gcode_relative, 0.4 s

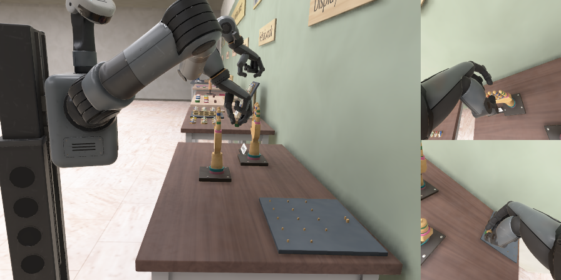R 505 -60 993, -1 1 -100, 96 -26 -1, 5, tips 17 36 123, 25 58 124, 6 58 125, -14 43 57. L 658 196 1123, 0 0 -100, -100 -3 0, 14, tips 17 -25 107, 26 -68 110, 6 -44 75, -13 -40 67. Base. Camera 130 -974 1156, 29 93 -23, 96 -29 3

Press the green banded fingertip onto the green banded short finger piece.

T1 G91 G1 X-10.9 Y86.8 Z27.6 A0.0 B0.1 C-10.8 S0.0
T2 G91 G1 X0.0 Y0.0 Z0.0 A0.0 B0.0 C0.0 S14.1
